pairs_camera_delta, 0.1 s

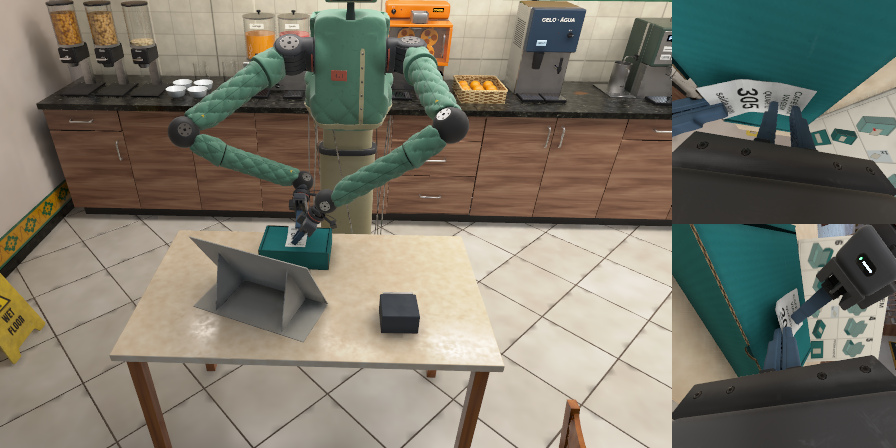R -149 9 1912, -6 88 -46, -2 -47 -88, 0. L -154 59 1847, -58 68 46, -7 52 -85, 18. Base. Camera 1136, 1 -84 -54

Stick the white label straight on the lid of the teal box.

R: position x=+0 y=-1 z=+0 rotation rx=+0.0 ry=+0.1 rz=-0.1 grip=+13 | L: position x=+0 y=+2 z=+2 rotation rx=+0.0 ry=+0.1 rz=-0.2 grip=+1 | base forward=+0 left=+0 turn_left=+0.0
